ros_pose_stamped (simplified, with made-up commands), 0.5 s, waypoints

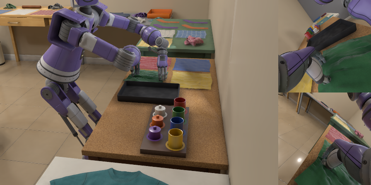R 312 156 814, 0 2 -100, 2 100 2, 0, tips 16 46 122, 22 57 125, 4 54 124, -12 52 122. L 491 135 819, 0 -5 -100, -16 99 -5, 48, tips 15 -15 124, 21 -78 125, 4 -78 125, -12 -78 121. Base. Camera 669 -1558 1541, -17 88 -44, 98 17 -2
right_pose: {position: {x: 0.3120, y: 0.1556, z: 0.8145}, orientation: {x: 0.008, y: 1.000, z: 0.011, w: 0.002}}
right_gripper: {position: 0.0000}
right_thumb: {thumb_x: 0.0162, thumb_y: 0.0455, thumb_z: 0.1217}
right_index: {index_x: 0.0216, index_y: 0.0566, index_z: 0.1251}
right_middle: {middle_x: 0.0042, middle_y: 0.0539, middle_z: 0.1237}
right_ring: {ring_x: -0.0125, ring_y: 0.0517, ring_z: 0.1218}
left_pose: {position: {x: 0.4912, y: 0.1350, z: 0.8194}, orientation: {x: -0.083, y: 0.996, z: -0.023, w: 0.001}}
left_gripper: {position: 0.0483}
left_thumb: {thumb_x: 0.0149, thumb_y: -0.0150, thumb_z: 0.1242}
left_index: {index_x: 0.0206, index_y: -0.0783, index_z: 0.1252}
left_middle: {middle_x: 0.0036, middle_y: -0.0784, middle_z: 0.1253}
left_ring: {ring_x: -0.0123, ring_y: -0.0785, ring_z: 0.1215}
base: {forward: 0.0000, left: 0.0000, turn_left: 0.000}

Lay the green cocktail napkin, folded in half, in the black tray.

right_pose: {position: {x: 0.3114, y: 0.1550, z: 0.8122}, orientation: {x: 0.007, y: 1.000, z: 0.009, w: 0.001}}
right_thumb: {thumb_x: 0.0183, thumb_y: 0.0673, thumb_z: 0.1106}
right_index: {index_x: 0.0199, index_y: 0.0393, index_z: 0.1178}
right_middle: {middle_x: 0.0045, middle_y: 0.0486, middle_z: 0.1211}
right_ring: {ring_x: -0.0125, ring_y: 0.0516, ring_z: 0.1218}
left_pose: {position: {x: 0.4914, y: 0.1348, z: 0.8119}, orientation: {x: -0.083, y: 0.996, z: -0.023, w: 0.001}}
left_gripper: {position: 0.0481}
left_thumb: {thumb_x: 0.0150, thumb_y: -0.0155, thumb_z: 0.1240}
left_index: {index_x: 0.0211, index_y: -0.0777, index_z: 0.1250}
left_middle: {middle_x: 0.0042, middle_y: -0.0784, middle_z: 0.1246}
left_ring: {ring_x: -0.0130, ring_y: -0.0794, ring_z: 0.1212}
base: {forward: 0.0000, left: -0.0001, turn_left: 0.000}
